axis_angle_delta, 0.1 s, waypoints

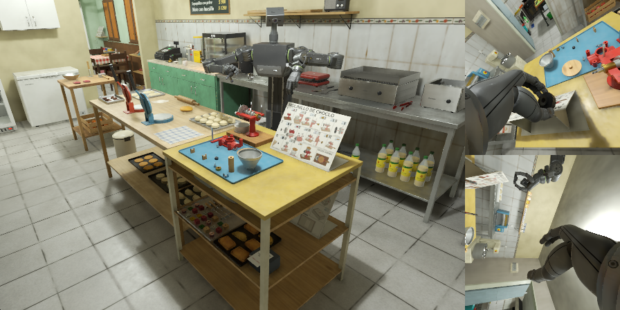R 552 -74 396, 95 20 -23, -6 87 49, 60, tips 12 4 104, 20 75 105, 5 79 105, -8 34 56, -18 33 50. L 543 327 329, -3 -4 -100, -100 1 3, 28, tips 13 -18 104, 20 -59 105, 5 -59 105, -8 -36 47, -18 -35 43. Base. Camera 2273 955 765, -78 -47 -42, -50 86 -3

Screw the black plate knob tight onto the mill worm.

right position: -0.5 0.9 -1.0; rotation: 0.62 0.72 0.30 13.9; gripper: 5.0; thumb: 0.0 0.4 0.0; index: 0.0 -0.4 0.0; middle: 0.0 -0.6 0.0; ring: 0.0 0.0 0.0; little: 0.0 0.0 -0.1
left position: -0.7 -2.7 0.0; rotation: -0.72 0.45 0.52 9.6; gripper: 1.4; thumb: 0.1 -1.4 -0.3; index: -0.1 0.7 -0.2; middle: 0.0 0.6 -0.2; ring: 0.0 0.1 0.1; little: 0.0 0.0 0.0
base: 0.0 -0.1 0.0
